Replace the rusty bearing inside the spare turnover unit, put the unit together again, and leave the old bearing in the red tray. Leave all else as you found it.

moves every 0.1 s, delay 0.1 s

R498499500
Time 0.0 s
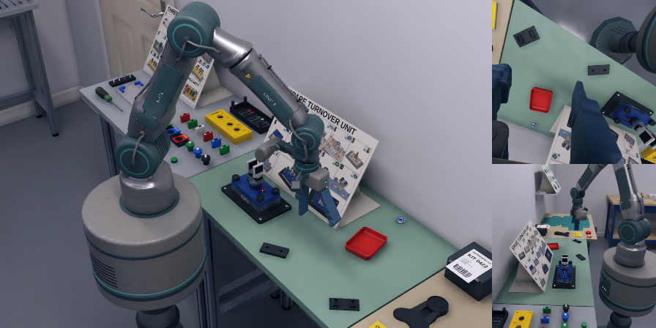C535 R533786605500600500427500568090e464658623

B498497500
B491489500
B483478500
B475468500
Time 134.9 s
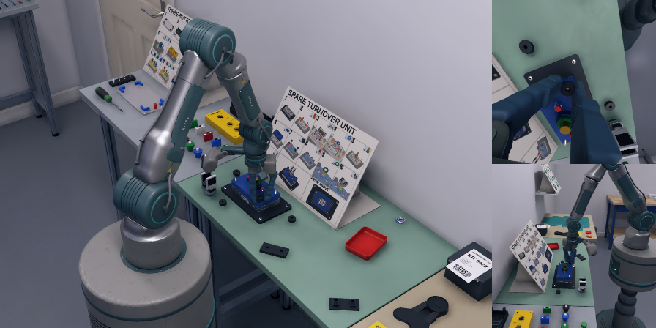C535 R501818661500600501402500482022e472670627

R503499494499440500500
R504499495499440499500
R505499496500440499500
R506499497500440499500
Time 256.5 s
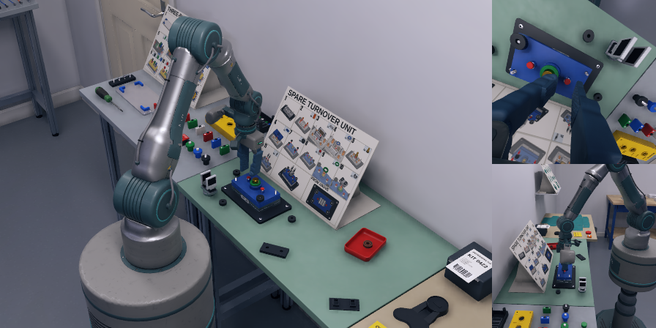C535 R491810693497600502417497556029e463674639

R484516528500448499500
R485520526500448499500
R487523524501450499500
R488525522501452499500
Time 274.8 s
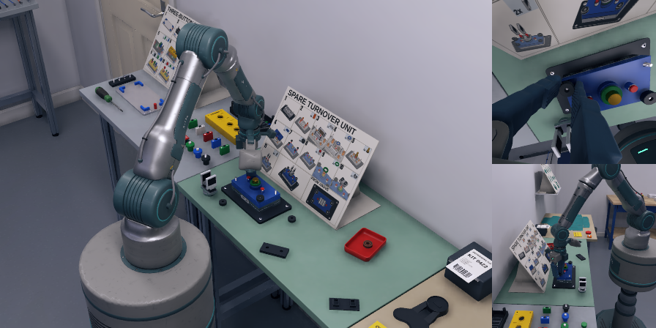C535 R496818694501600499480499402023e467679643

R495498503501560500500
R495498504501559500500
R497499505501559500500
R498499505502560499500
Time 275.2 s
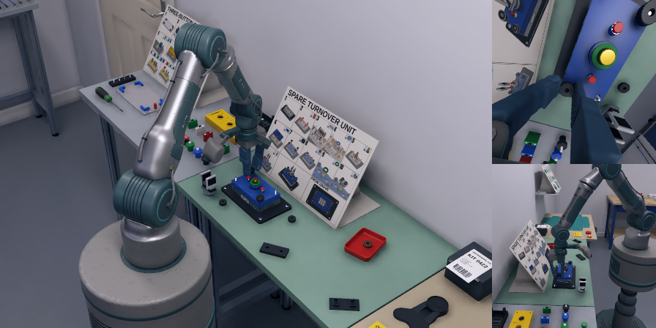C535 R494818696500600499411499455023e466679644

R499499506501560499500
R501498506501559499500
R502498505501559499500
R503498505501556498500
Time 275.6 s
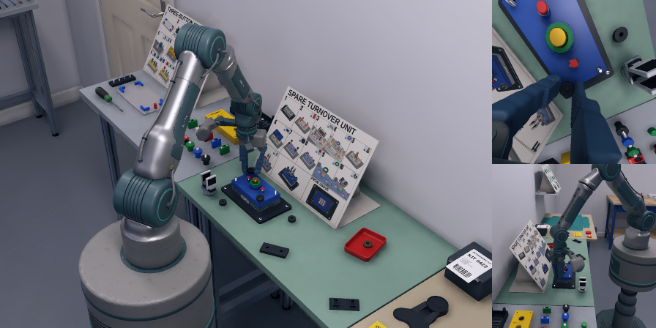C535 R494818698499600499409499542023e466680645

R503498502501535498500
R502498500501512498500
hold
hold
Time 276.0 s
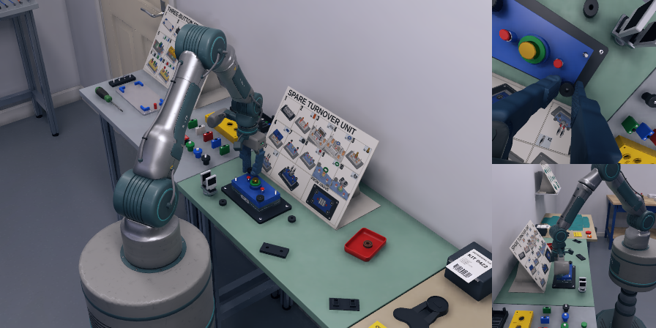C535 R495818699499600500427499568023e466680645

R500498500500499499510
R499498500500495499505
R497497498500474499500
R496496495500452500500
R497495492500442500500
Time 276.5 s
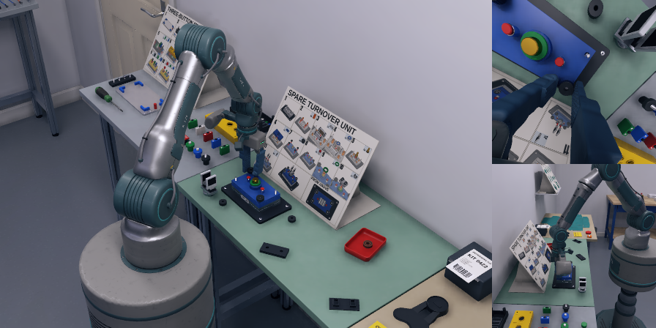C535 R494818699500600500412500547028e465680645

R499495491500440500500
R500495491500440500500
R502495492500440500500
R504497492499441500500
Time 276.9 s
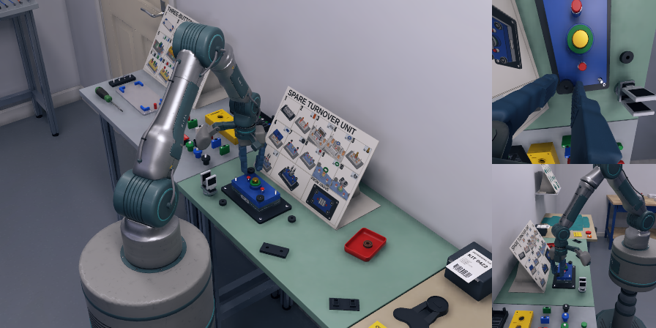C535 R494816696500600501408500460028e465677642

R505498493499441500500
R506500495500440500500
R507502497500440500500
R507503498500440500500
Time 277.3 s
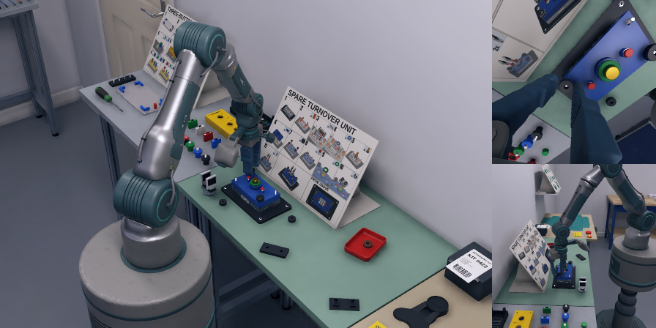C535 R496816694500600500474500404028e467678642

R507503499500441500500
R506502501500441500500
R505502504500444499500
R502501503501465499500
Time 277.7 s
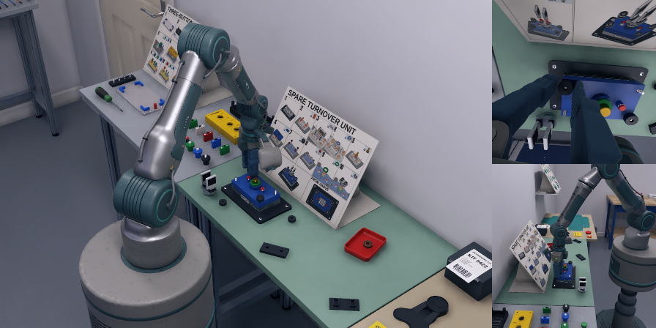C535 R499818695499600500558500419028e468680643

R500500500501488500500
hold
hold
R499498499500501499472
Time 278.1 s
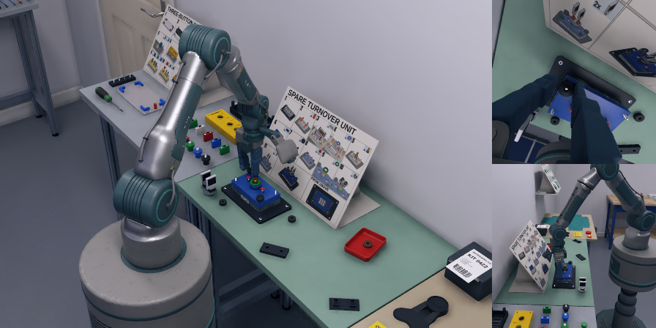C535 R499818695500600500574500432028e469680643

R498498499500504500500
R497499498500525500500
R495499497500547500500
R494499497500558500500
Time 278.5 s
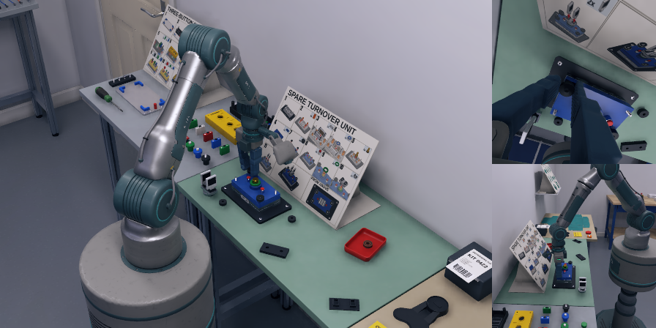C535 R499818695500600500554500416023e468679643

R494499499500560500500
R494499500500560500500
R494499501501560500500
R495499503501560500500
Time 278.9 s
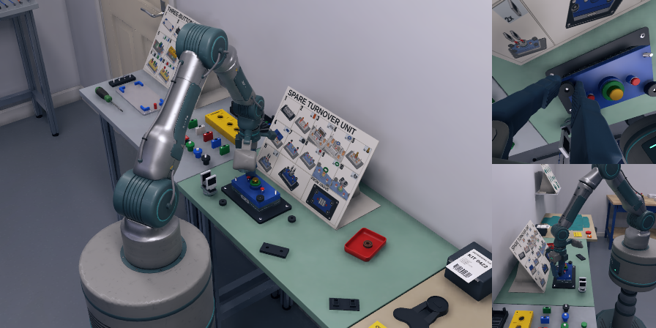C535 R496818694501600499469500405023e466679643

R495499504501560500500
R497499505501559500500
R498499505501559500500
R499499506501560500500
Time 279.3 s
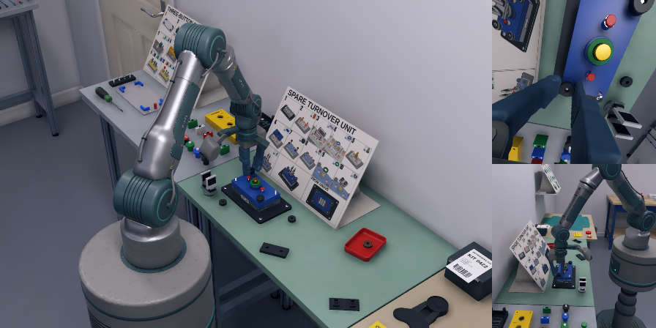C535 R494818696500600499406500465023e466680644

R501499506501560499500
R502499505501559499500
R503499504501555498500
R503499502501535498500
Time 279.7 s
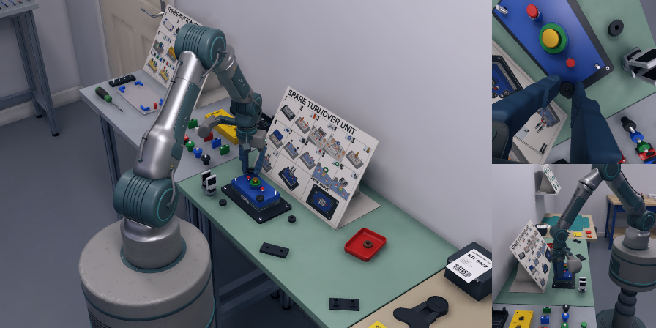C535 R494818699499600499414499551023e466681645

hold
R501499499500501499500
hold
hold
R500499500500500499510
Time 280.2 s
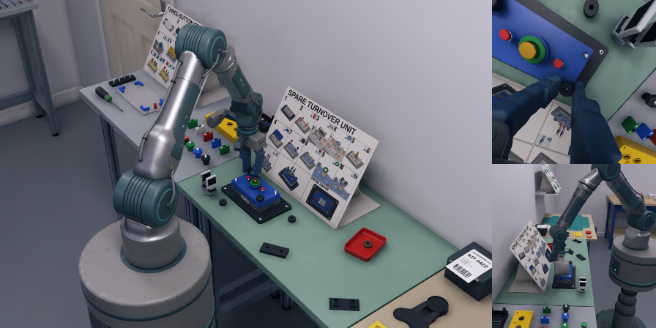C535 R495818699499600500426499568023e466681645

R499498500500495499505
R497497497500474499500
R496495494500453500500
R497495492500442500500
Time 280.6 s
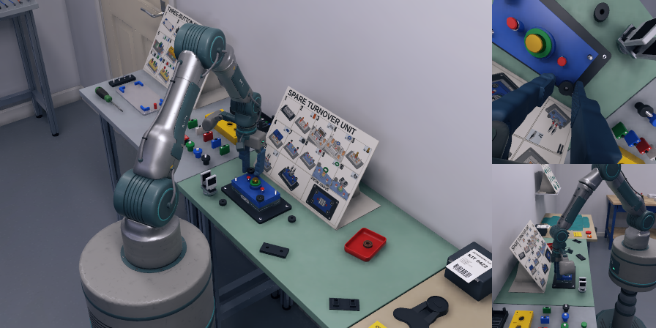C535 R494817699500600500407500537028e465679644

R499495492500440500500
R501495492500440500500
R502495492499440500500
R503497492499440500500
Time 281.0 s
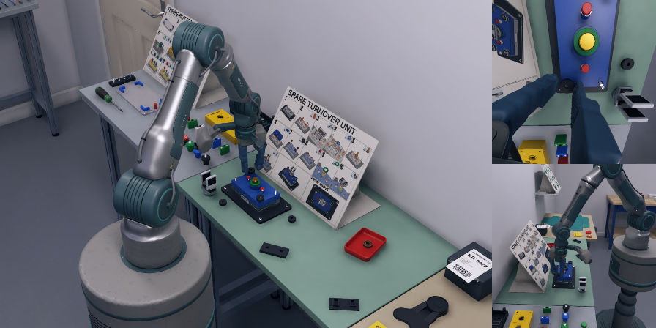C535 R494816696500600501413501450028e465677642

R505498493499441500500
R506500495500441500500
R506502496500440500500
R507503498500440500500
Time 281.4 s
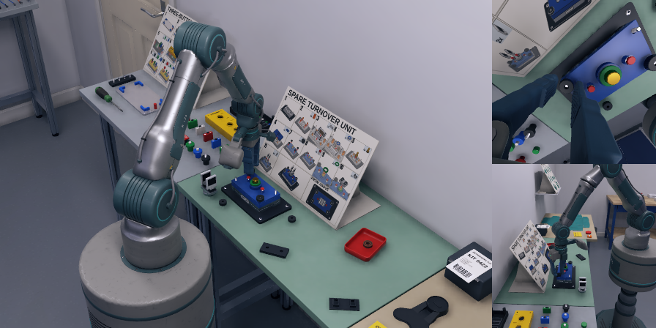C535 R496816694500600500485500401028e466678642

R507503500500441500500
R506503502500441500500
R505502503500444499500
R503500502500465499500
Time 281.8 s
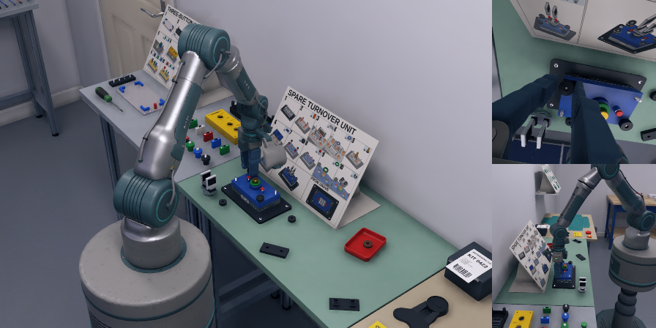C535 R499818695500600500566500425028e468680643

R500499500500488500500
hold
hold
R499499499501501500472
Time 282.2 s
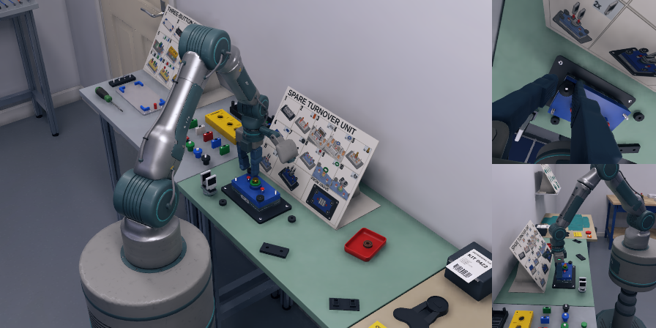C535 R499818695500600500574500432028e468680643

R499499499500504500500
R497499498500525499500
R495499497500547499500
R494499498500558500500
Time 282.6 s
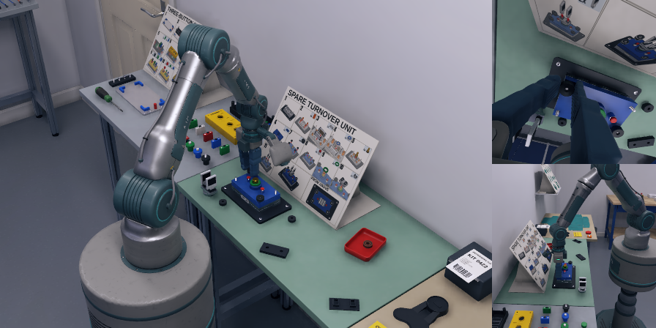C535 R498818695501600500545499411023e468679643

R494499499500560501500
R494499500501561500500
R494499501501560500500
R495499503501560500500
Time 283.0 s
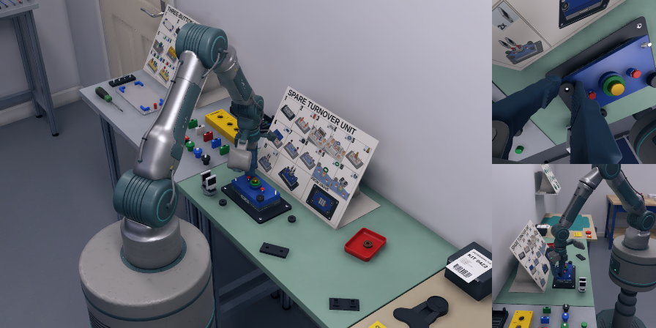C535 R496818694501600499458500409023e466679643

R495499504501560500500
R497499505501560500500
R498499505501559500500
R499499505501559499500
